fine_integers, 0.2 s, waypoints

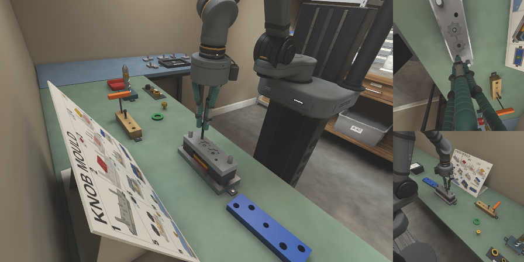R 493 10 950, 0 -1 -100, 90 44 -1, 11. Base. Camera 833 408 1266, -52 -66 -55, -81 58 7
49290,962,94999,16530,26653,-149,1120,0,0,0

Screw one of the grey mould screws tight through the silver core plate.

49290,961,94499,16524,26650,-136,3,2,-3,0
